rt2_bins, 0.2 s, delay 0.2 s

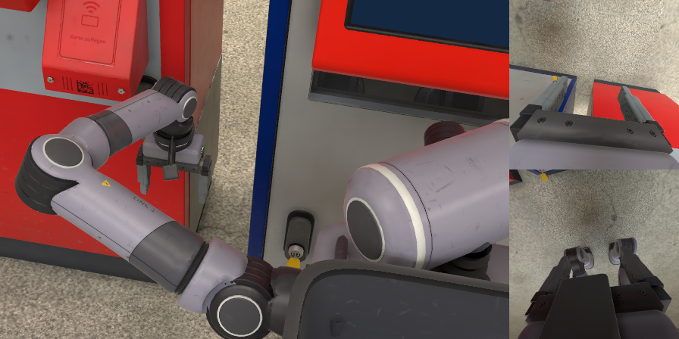R 341 3 716, 0 0 -100, 0 -100 0, 94. L 384 428 685, 0 0 -100, 0 100 0, 94. Camera -577 187 1750, 70 7 -71, 17 -98 6

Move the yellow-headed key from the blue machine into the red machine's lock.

0 128 128 113 128 128 128 0 128 128 114 128 128 128 0
